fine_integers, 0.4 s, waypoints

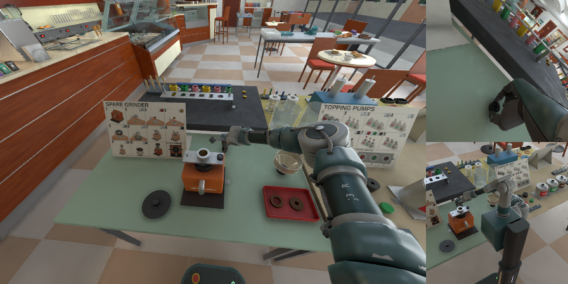R 684 -5 15, 0 1 -100, 96 27 0, 9, tips 15 30 124, 16 64 125, 7 43 71, -10 40 63, -21 40 57. Base. Head 6 46. Camera 135 6 636, 69 7 -72, 10 -99 0
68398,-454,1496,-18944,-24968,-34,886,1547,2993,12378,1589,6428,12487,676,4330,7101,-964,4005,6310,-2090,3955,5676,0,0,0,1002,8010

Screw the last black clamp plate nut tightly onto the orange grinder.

67452,185,6336,-17547,-25950,-45,0,1723,4643,11878,1823,4826,11970,678,4336,6709,-963,4009,5949,-2086,4026,5349,1,1,0,1002,8005
